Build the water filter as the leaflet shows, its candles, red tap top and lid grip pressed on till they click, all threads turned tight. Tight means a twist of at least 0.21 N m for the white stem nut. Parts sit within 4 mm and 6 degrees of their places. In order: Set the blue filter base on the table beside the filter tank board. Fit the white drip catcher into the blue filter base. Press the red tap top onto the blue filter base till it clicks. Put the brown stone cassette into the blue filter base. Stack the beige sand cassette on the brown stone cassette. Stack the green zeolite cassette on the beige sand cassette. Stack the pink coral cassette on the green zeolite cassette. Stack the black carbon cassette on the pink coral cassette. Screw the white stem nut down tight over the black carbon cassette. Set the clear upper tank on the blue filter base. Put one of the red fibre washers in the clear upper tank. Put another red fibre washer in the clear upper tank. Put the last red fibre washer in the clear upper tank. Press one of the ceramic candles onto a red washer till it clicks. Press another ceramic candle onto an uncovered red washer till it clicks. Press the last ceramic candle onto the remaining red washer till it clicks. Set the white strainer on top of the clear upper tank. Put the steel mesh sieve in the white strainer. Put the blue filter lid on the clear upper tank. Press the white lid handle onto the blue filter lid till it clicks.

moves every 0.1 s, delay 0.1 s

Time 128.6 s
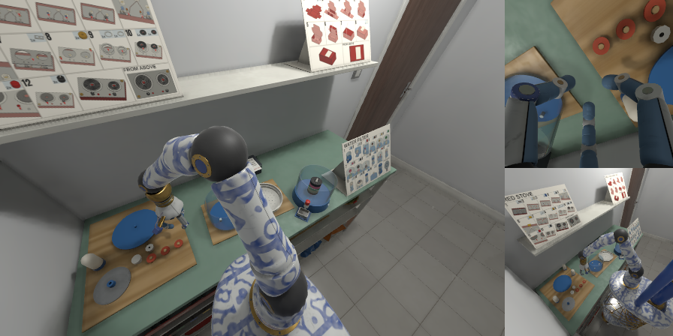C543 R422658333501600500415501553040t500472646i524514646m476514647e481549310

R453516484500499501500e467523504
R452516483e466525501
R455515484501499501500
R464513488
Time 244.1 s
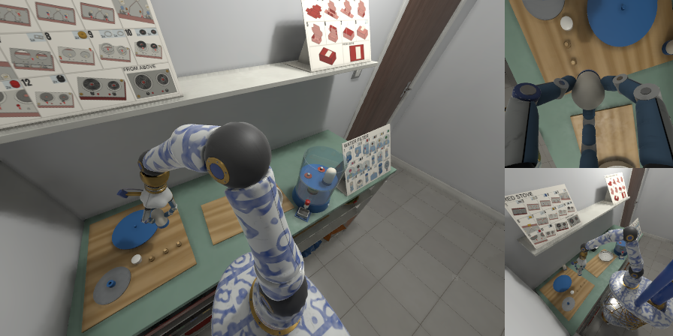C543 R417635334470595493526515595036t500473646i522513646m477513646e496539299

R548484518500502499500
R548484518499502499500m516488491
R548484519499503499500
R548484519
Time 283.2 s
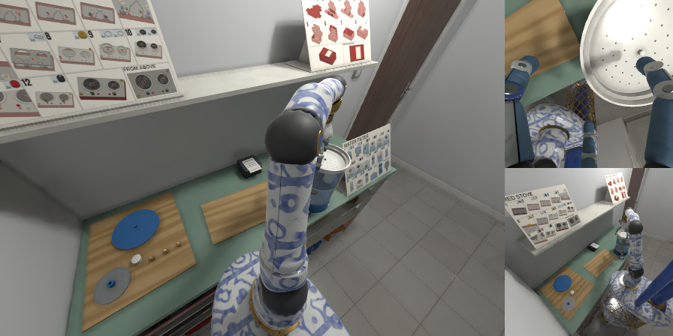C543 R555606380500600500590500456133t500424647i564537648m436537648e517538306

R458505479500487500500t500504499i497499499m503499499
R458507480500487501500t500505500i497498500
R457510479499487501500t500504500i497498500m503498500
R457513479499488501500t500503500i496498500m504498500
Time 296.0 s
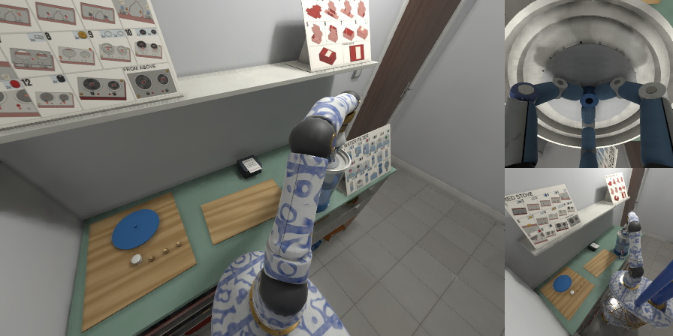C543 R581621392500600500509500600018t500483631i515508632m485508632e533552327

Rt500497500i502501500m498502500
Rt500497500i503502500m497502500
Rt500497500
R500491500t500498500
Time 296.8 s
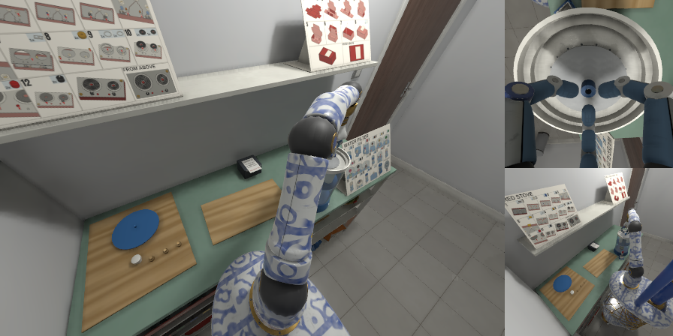C543 R577612391500600500509500600028t500478632i519510632m481511632e532550325

R449494490t500505498i495497498m505497497
R448499490t500502500i498499500m502499500
R448503490t500504499i495497498m505497498
R449507490t500506497i492496495m508496495
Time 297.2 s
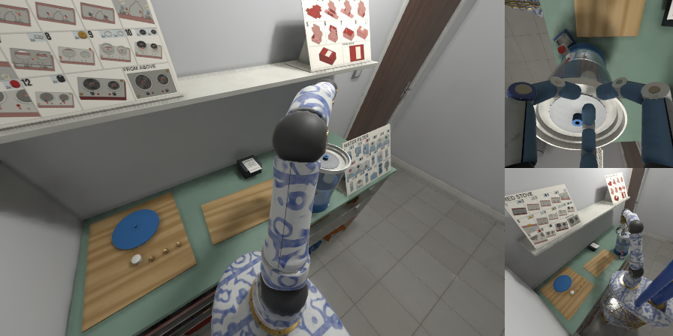C543 R555611387501600500509499600022t500481632i516509631m484509631e522542314

R449512489t500503501i498499501m502499501
R449515489t500502499i497498499m503498499
R449516490t500498503i503502504m497502504
R450516491500500501500t500499501i502501502m498501502
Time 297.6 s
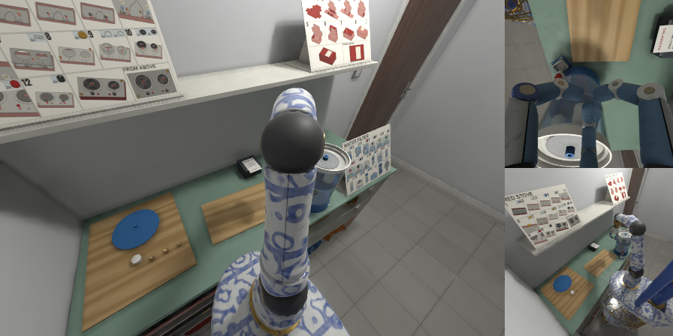C543 R532616382501600500509500600013t500484631i512507630m488507630e516538305

R451516491
R450516490
R450516490
R451517490
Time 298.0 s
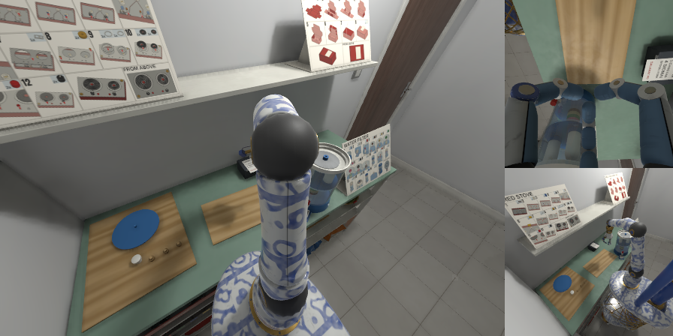C543 R507625378501600500509500600016t500483632i514508632m486508632e511537300

R450517490
R449516490
R450516490
R451516490
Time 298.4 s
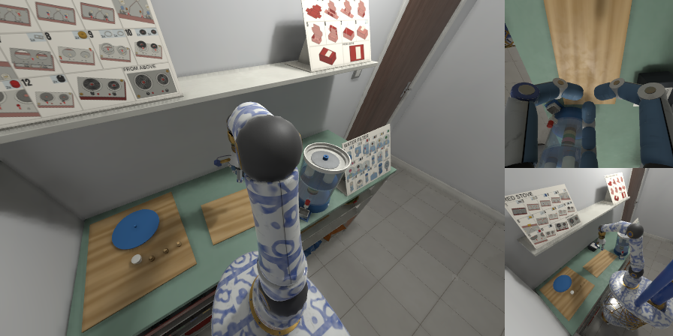C543 R484632373501600500509500600017t500483632i514508632m486508632e505538301

R450516490
R450516490
R450517490
R450517490
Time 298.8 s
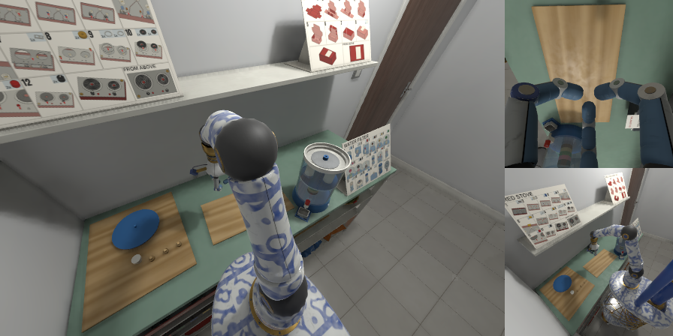C543 R462640369501600500509500600017t500483632i514508632m486508632e496541304

R449517490
R450516490
R450516490
R450517490
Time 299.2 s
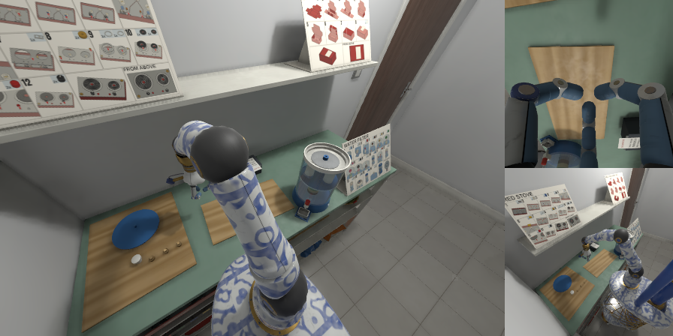C543 R442646365501600500509500600017t500483632i514508632m486508632e487545307

R450517490
R451516490
R451516490
R450516491
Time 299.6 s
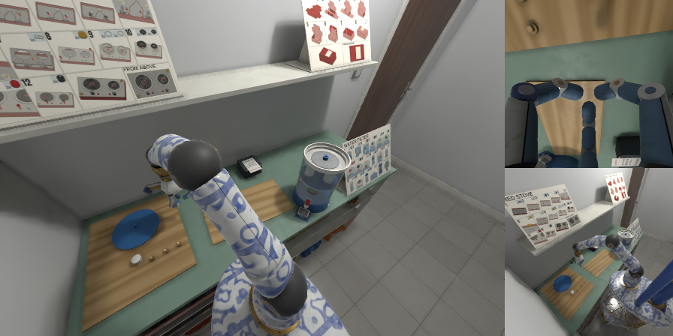C543 R420654360501600500509500600017t500483632i514508632m486508632e474554310

R450516491
R451517490
R450517490
R450516491
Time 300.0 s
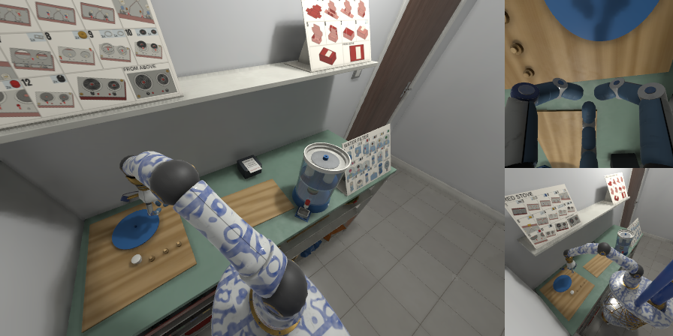C543 R395662355502600500509500600017t500483632i514508632m486508632e457572311

R451516492
R457514493501500502500
R467511494
R481507497
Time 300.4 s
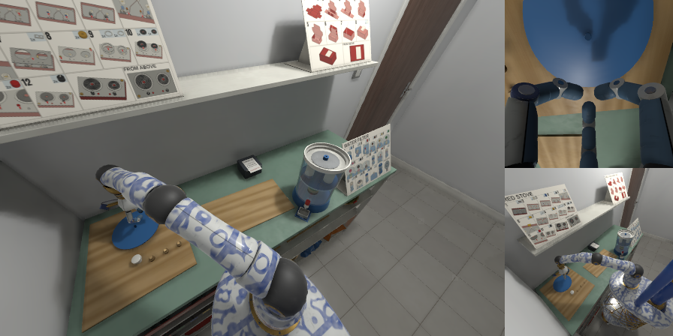C543 R376669351501600500510500600017t500483632i514508632m486508632e446593312

R492503500
hold
hold
hold
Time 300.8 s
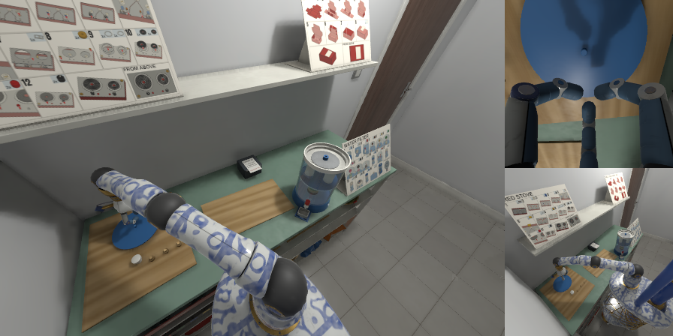C543 R374670351500600500509500600017t500483632i514508632m486508632e445597312

R500499500 B500503500
B500511500
B499520500
B499524500
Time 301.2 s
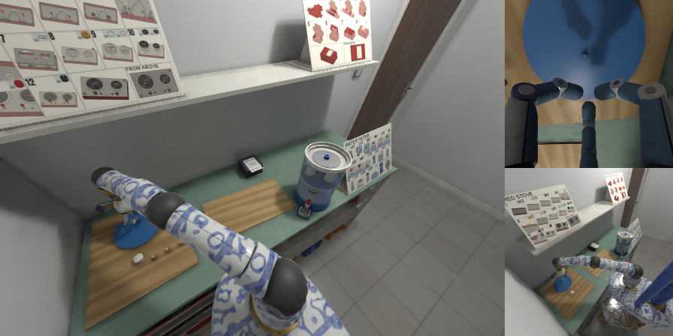C543 R374669351500600500509500600017t500483632i514508632m486508632e445596312

B499519500
hold
hold
hold
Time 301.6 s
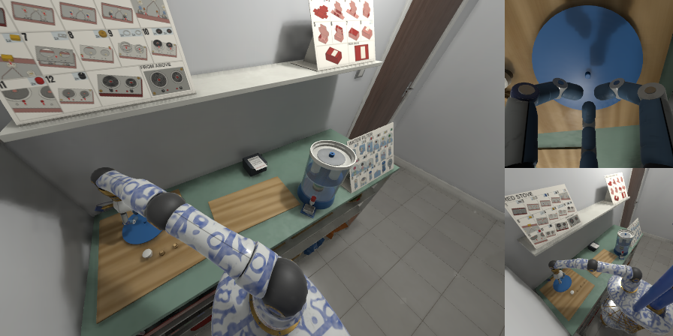C543 R374669351500600500509500600017t500483632i514508632m486508632e445596312

hold
hold
hold
R500511499
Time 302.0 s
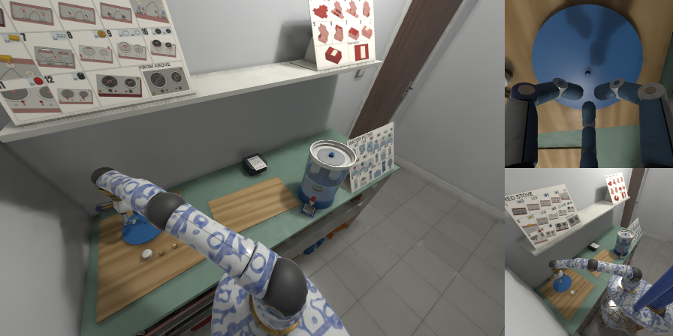C543 R374669351500600500509500600017t500483632i514508632m486508632e445596312

R500523498
R500528499
R500528500
R500522500
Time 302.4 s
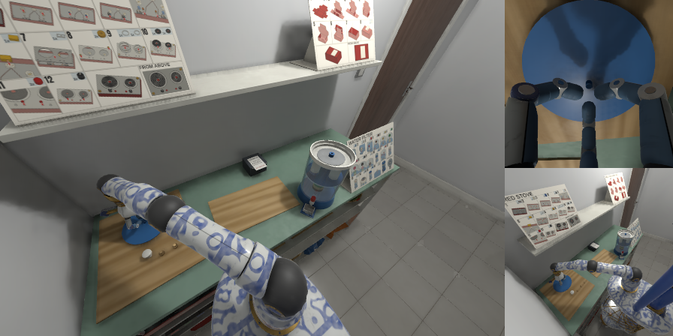C543 R374681351500600500509500600017t500483632i514508632m486508632e444601313

R500515500
R500507500
hold
hold
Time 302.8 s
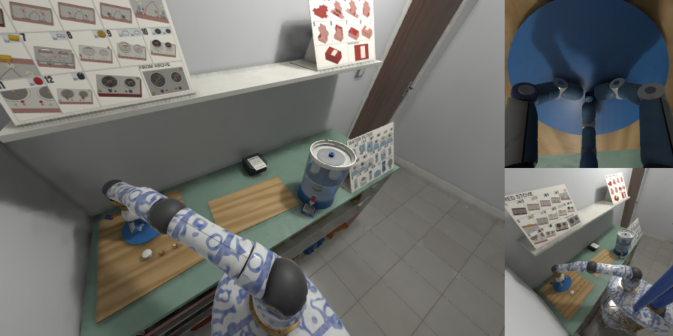C543 R374685351500600500509500600016t500484632i514508632m486508632e444603313

Rt500503500i498499500m502499500
Rt500505500i496498500m504498500
hold
Rt500504500i496498500m504498500
Rt500504500i496498500m504498500
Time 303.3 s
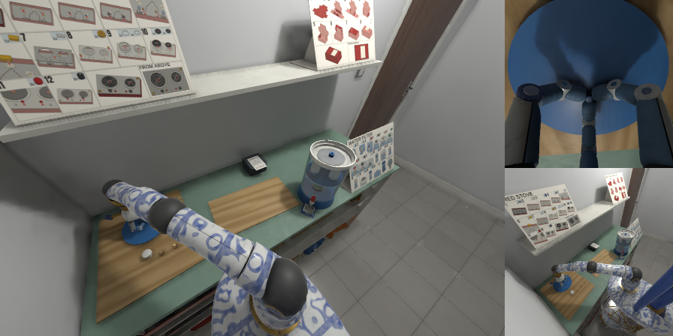C543 R374685351500600500509500600008t500488632i510506633m490506632e444603313

Rt500499500i501500500m502499500
Rt500503498i495497496m505497496
R500501500t500507494i489493491m511494491
Rt500511492i485491487m514492487
hold
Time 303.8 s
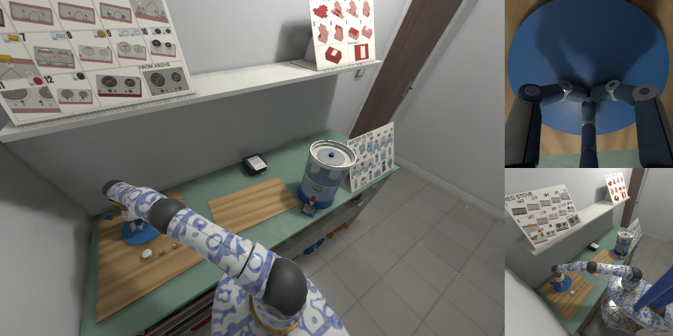C543 R374685351500600500509500600005t500489631i509505632m491505631e444603313

Ri486492489m513492489
hold
hold
R503486501
R508472502
